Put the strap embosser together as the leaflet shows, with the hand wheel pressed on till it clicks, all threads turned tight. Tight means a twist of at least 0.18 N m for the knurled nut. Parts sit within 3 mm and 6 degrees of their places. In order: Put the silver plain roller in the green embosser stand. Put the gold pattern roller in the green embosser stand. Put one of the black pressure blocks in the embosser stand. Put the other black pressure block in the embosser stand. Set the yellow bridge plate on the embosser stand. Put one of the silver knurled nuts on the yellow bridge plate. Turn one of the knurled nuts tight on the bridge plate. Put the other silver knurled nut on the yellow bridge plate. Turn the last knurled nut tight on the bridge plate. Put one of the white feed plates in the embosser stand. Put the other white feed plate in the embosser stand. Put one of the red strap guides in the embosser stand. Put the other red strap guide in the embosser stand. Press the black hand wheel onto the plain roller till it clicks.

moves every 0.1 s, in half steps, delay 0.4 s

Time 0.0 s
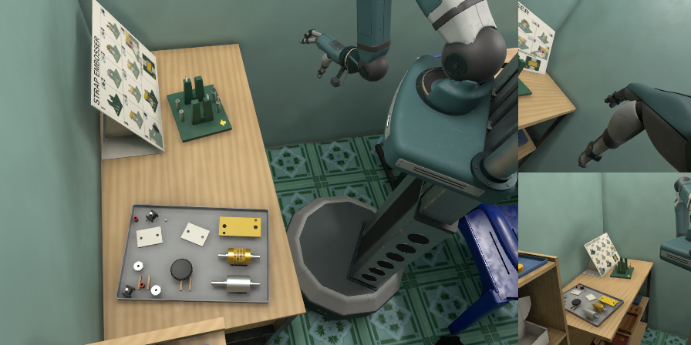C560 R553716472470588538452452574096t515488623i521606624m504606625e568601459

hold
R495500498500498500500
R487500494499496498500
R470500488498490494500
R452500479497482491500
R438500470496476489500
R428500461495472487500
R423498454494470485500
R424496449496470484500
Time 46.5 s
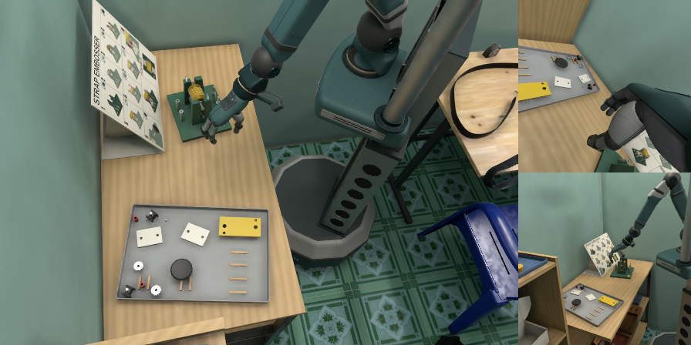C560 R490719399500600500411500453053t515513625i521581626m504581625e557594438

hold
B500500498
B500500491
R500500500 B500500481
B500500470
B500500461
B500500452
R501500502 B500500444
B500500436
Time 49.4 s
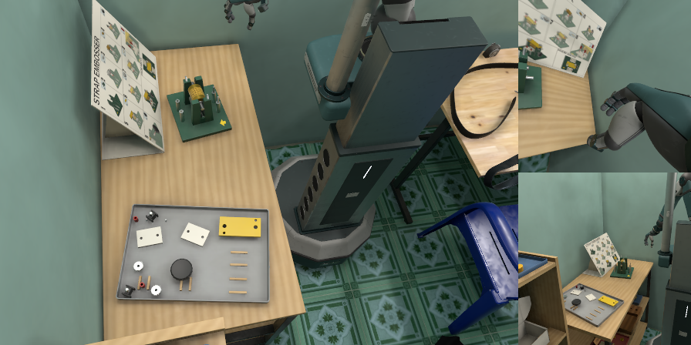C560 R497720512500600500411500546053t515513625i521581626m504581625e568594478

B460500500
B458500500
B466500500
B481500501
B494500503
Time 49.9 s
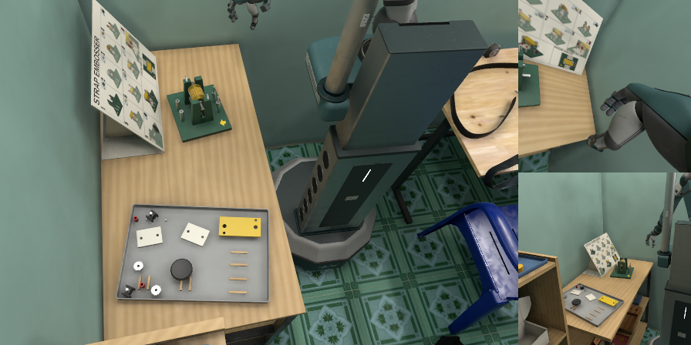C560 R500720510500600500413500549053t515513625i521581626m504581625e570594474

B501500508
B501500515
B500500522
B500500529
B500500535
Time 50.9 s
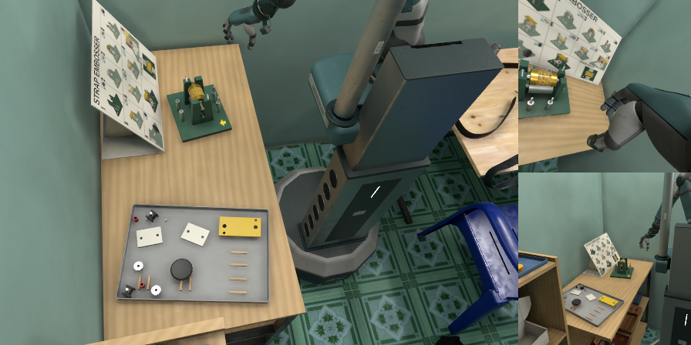C560 R496720486500600500409500541053t515513625i521581626m504581625e569594458

B500500568
R499500498 B500500572
B500500576
B500500580
B500500583
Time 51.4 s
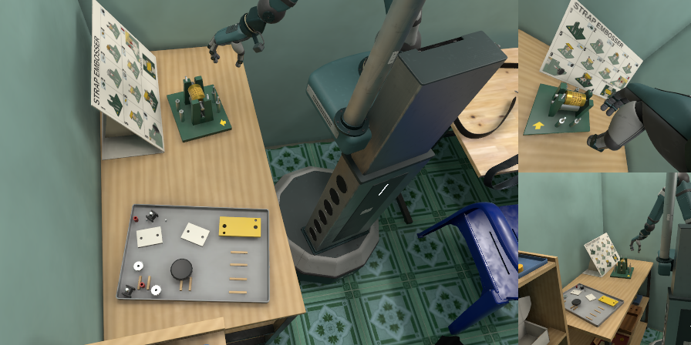C560 R487720464500600500402500522053t515513625i521581626m504581625e564594450

B500500585
R500498500500500500500 B500500587
B500500588
B500500588
R502500499 B500500588
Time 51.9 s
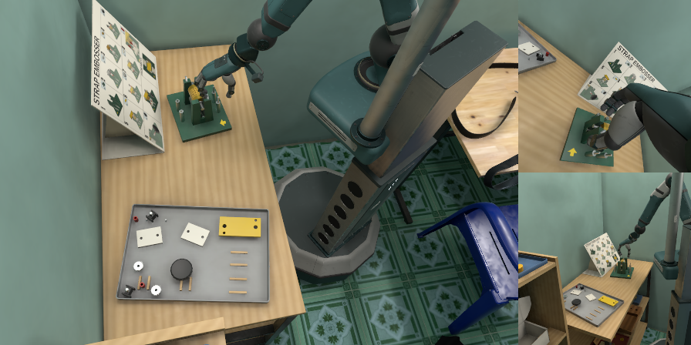C560 R482720430500600500400500494053t515513625i521581626m504581625e560594438

B500500588
B500500588
B500500586
B500500584
B500500581
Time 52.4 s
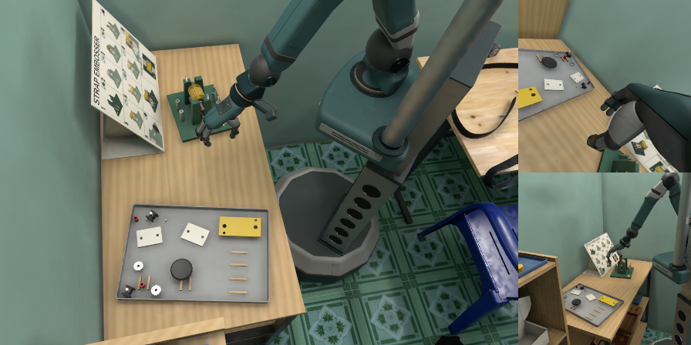C560 R488720392500600500407500463053t515513625i521581626m504581625e559594424

B500500578
R500500500 B500500575
B500500571
B500500566
B500500561
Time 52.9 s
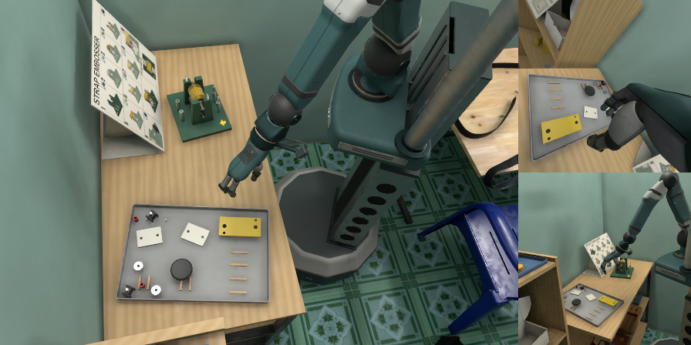C560 R505720358500600500423500437053t515513625i521581626m504581625e563594411

B500500556
B500500550
R498500501 B500500544
B500500538
B500500532
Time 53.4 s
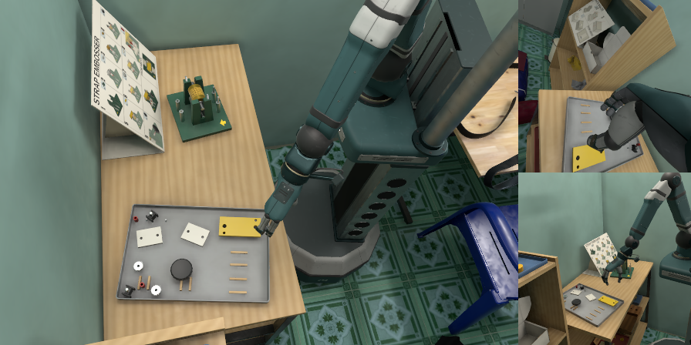C560 R526720336500600500441500419053t515513625i521581626m504581625e569594401

B500500525
R501500502 B500500518
B500500512
R498500501
hold
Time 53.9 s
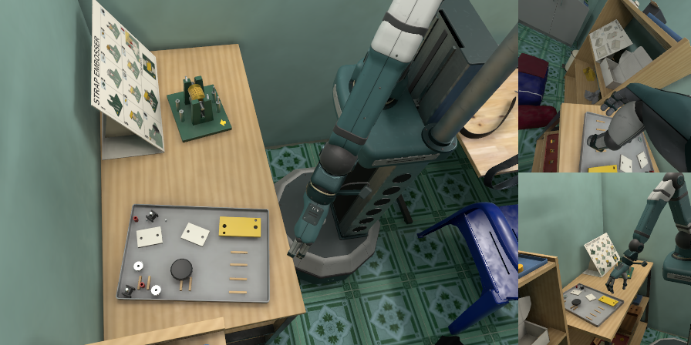C560 R541720325500600500454500411053t515513625i521581626m504581625e573594396

hold
hold
hold
Rt500497500i499503500m500495498
Rt500490501i497511501m501482489
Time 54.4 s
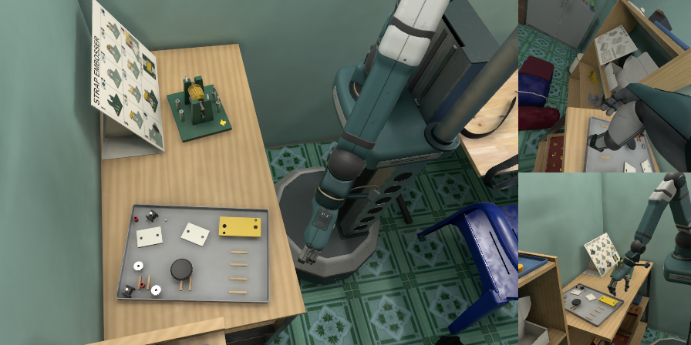C560 R545720322500600500457500409053t515513625i521581626m504581625e575594394

Rt500481500i495519500m501469471
Rt500479498i495519498m502469458
Rt501485498i498513497m501483464
Ri498506498m501494481
Rm501498493
Rt500499500m500499495
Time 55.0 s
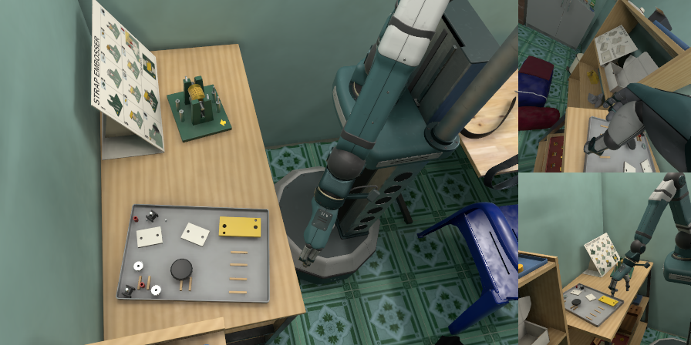C560 R545720322500600500457500410062t515499625i518597626m505555606e575594395

R498500501
R487504499500504500500
R468510495499508498500t500506501i500495501
R439518491497516499500t500514501i500489501
R415526489497522497500t500513501i500487501
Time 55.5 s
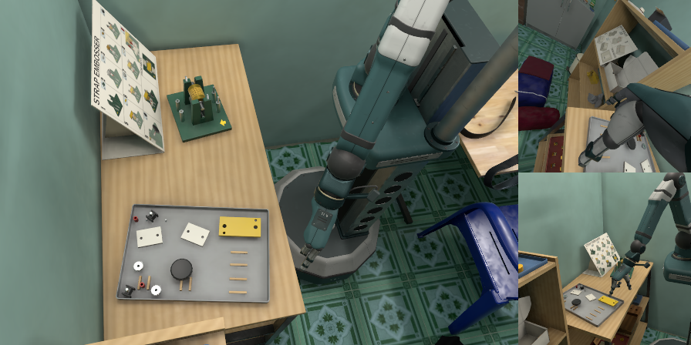C560 R545720322500600500457500410072t515488623i515605624m506543576e575594395

R399532486495526498500t500511501i500487501
R390534485495526498500i500487500
R388534486495526498500t500503498i500488500
R387532488495526498500t500507499i500490500
R387532488493524498500t500510500i500488500
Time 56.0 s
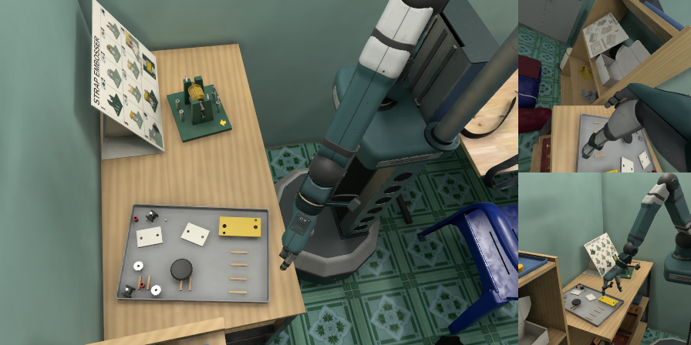C560 R531724320502600498446500416052t515501626i515593625m506544574e569597390

R387532488493522498500t500511500i500488500
R387534488493522498500t500511500i500487500
R387534488493520498500t500510500i500494500
R389534488494520500500t500510500i500495500
R389532488494518500500t500510500
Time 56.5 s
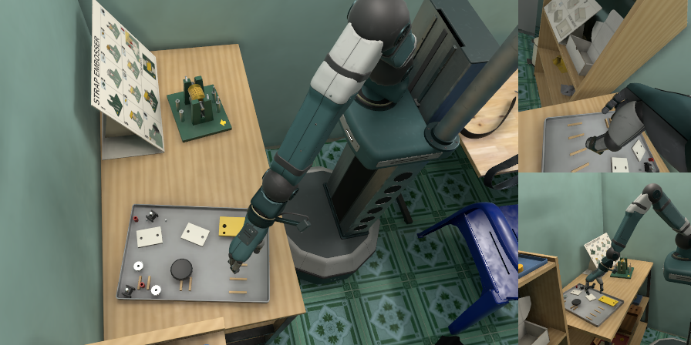C560 R503733316504600493429498430033t515511625i515575626m506543574e554608382

R389532488493518498500t500503499i500494498
R389534488493518498500t501512497i502486496m500500498
R389534488493518498500t500503499i500497499m500500501
R389532488494516500500t501509498i501494498m500500498
R389532488494516500500t499498501i498509502m500500501
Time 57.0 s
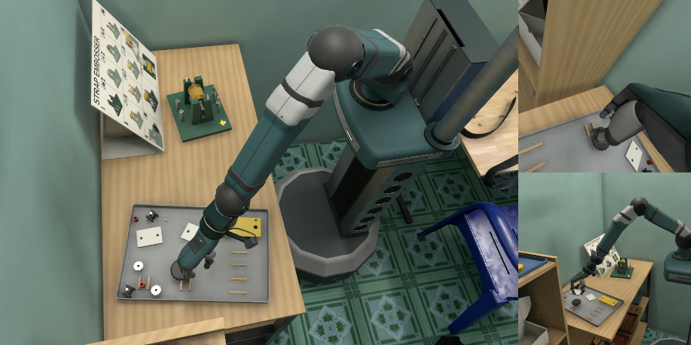C560 R475742311504599488417497444013t515526625i516565626m506543574e539623377

R393534486494516500500t500501500i500501500
R402536487494514500500t499496502i499507502
R417536490494512502500i499504501
R445530495494508502500
R471522498
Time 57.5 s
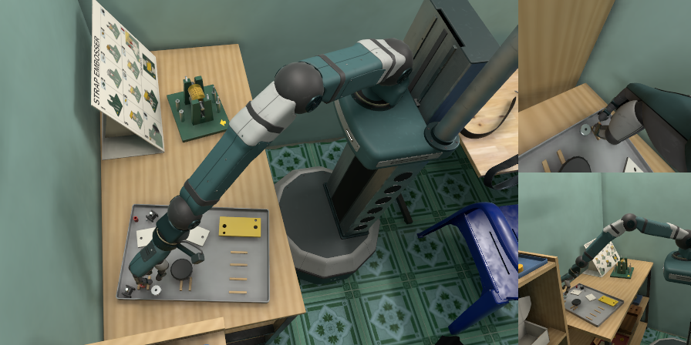C560 R447750307505598483410497457004t516532623i516559624m506543573e526645376

R489510500
hold
hold
hold
hold
